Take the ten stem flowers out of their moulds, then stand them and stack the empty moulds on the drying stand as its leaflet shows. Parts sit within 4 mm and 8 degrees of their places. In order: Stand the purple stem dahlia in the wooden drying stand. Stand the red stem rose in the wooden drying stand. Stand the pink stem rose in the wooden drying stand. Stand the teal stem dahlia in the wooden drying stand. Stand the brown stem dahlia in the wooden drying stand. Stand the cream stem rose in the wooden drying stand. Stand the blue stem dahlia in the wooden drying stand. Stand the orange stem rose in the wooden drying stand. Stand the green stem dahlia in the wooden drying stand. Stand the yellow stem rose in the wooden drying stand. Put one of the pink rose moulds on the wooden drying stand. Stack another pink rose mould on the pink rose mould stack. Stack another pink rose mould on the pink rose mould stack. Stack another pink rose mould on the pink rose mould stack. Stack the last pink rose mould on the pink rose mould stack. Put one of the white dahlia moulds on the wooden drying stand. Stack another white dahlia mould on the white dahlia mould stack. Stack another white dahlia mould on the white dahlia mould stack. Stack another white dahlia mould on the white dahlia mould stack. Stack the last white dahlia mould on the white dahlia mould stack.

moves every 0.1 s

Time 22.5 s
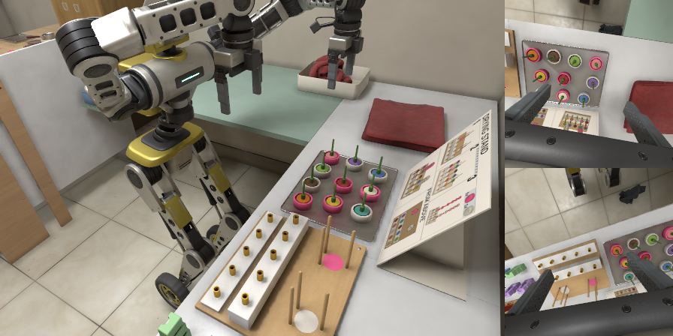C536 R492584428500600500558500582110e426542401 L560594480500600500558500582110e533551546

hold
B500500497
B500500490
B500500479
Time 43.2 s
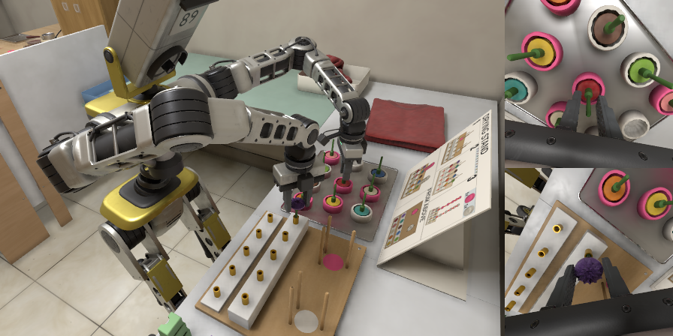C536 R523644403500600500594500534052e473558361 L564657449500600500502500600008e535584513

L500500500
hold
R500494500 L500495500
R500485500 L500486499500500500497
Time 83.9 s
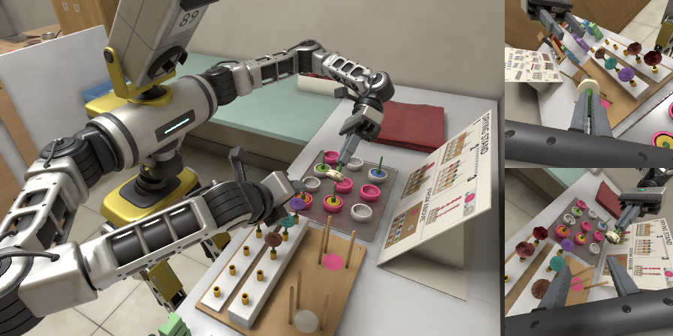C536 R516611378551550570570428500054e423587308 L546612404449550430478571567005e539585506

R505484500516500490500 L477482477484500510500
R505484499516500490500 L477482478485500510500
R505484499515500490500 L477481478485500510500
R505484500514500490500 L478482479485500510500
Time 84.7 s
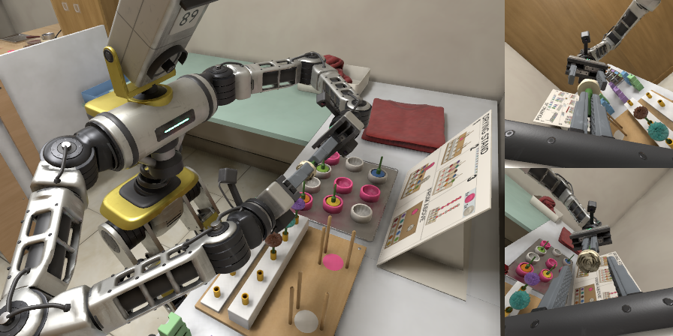C536 R520598377558502581547417469054e420610310 L528598387441502419455582535005e542593502

R501498500502500499500 L497498498
hold
hold
hold
R503500504 L498500496
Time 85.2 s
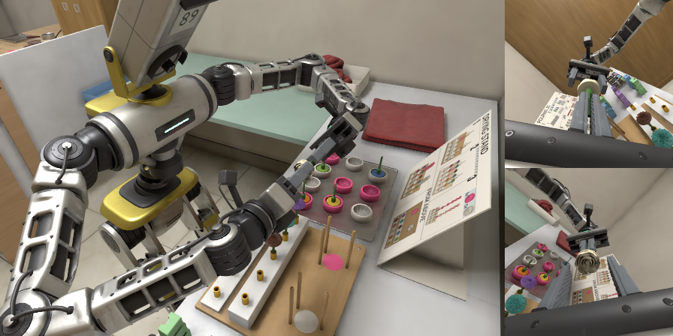C536 R520597377558500581546418467054e421611310 L527597387441500419454582534005e542594501

R505500508 L495500492
R505501508 L495500492
R504500506 L496500495
hold
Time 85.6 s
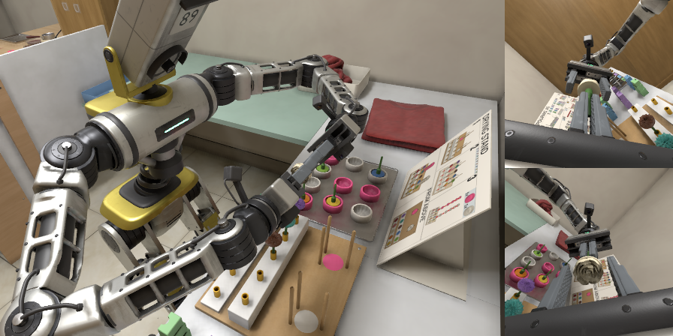C536 R522597380558500581546417467054e424611311 L525597384441500419454582534005e543594499

R500500501 L499500499499500500500
hold
R500500500500500500481
hold
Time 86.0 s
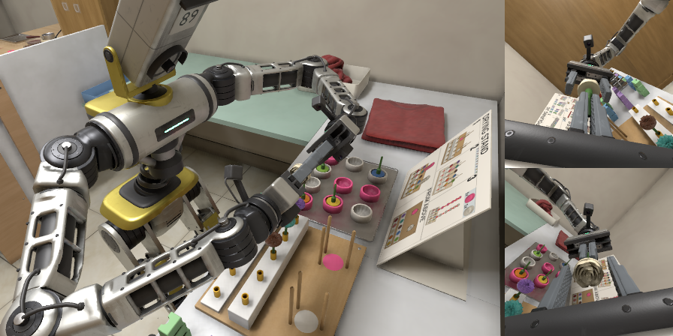C536 R522597380558500581546417467052e424611311 L525597384441499419454582533005e543594499

hold
R500500500500500500494
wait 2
L500500500501500500521
Le500496501
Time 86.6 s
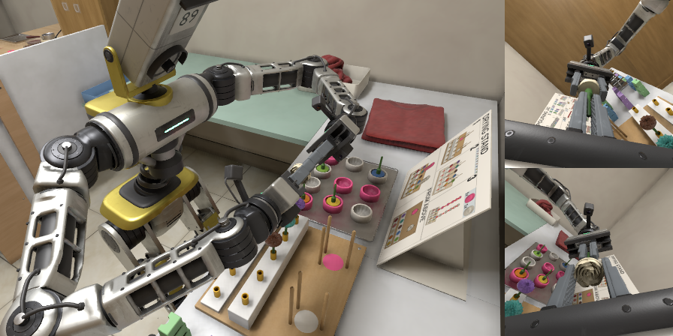C536 R522597380558500581546417467038e424611311 L525597384441500419454582533023e543594499

hold
hold
R497500496 L502500504
R492500488 L507500510
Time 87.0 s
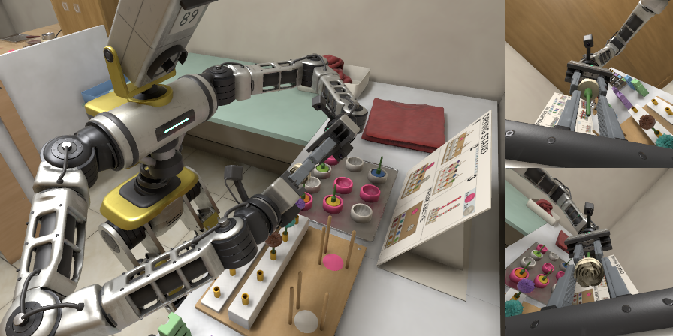C536 R522597380558500581546417467038e423611311 L525597384441500419454582533026e543593500

R488501487497500502500 L513502517502500498500
R487503493491500506500 L517506522506500496500
R488504500487499509500 L520511525510499494500
R489505504485500510500e498462494 L522514525512499492500
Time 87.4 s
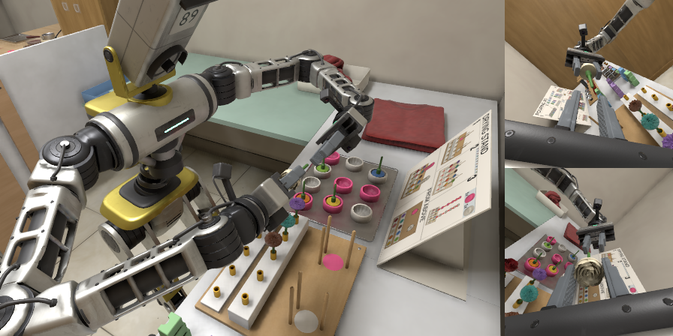C536 R517598377558514581553418477038e418603308 L532600393442510419458582540026e540591506

R489506505484500510500e499461496 L523515524514499492500e493487510
R489505505484500510500 L522515525515499492500
R489505504485500511500 L522514525514500491500
R489506504485500511500 L523515525514500491500
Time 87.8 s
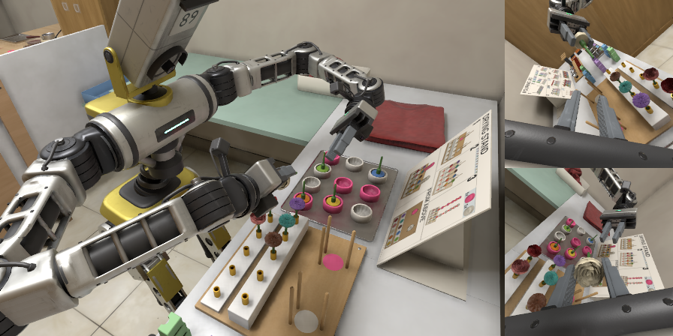C536 R512600379554538575564423493038e418587307 L541605403446531422467577554026e538587510

R489505504484500511500 L523515525515499491500
R489505504484500511500 L522514526515499491500
R489505504485500511500 L522514526514499491500
R488504504485500510500 L523514526514499491500
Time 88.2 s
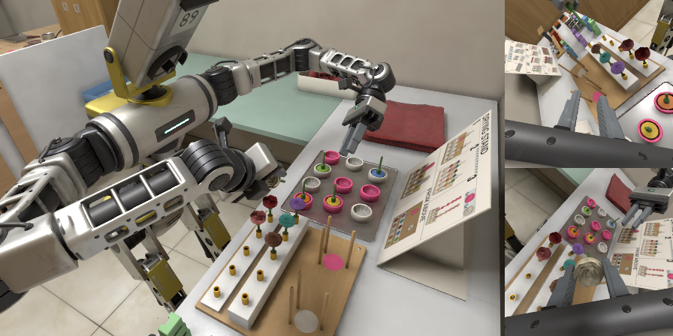C536 R507603380544566561578438511038e422575309 L553613415454557432478567571026e537585511

R488504504485500510500e511472510 L523514526514499492500
R488504503484500511500 L523514526514499492500
R488503503484499511500 L523514526514500491500
R488503503485499511500 L523514527515500491500
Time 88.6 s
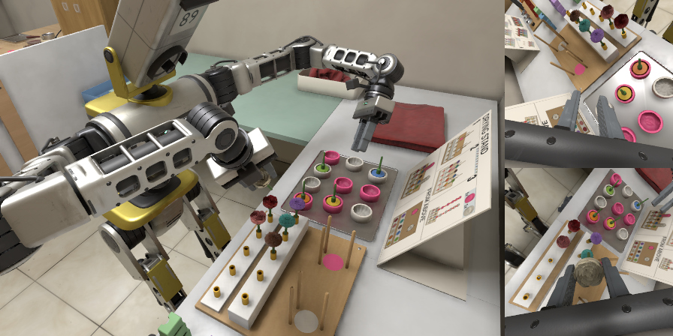C536 R502605382531585543587456524038e427564314 L564619427464576446485553584026e537584511

R488503503485500510500 L523514527515499491500e501493497
R487503503485500510500 L524513527514499491500e501493497
R487502503485500511500 L523512527514499491500e501494497
R488502502484500511500 L523513527514499491500
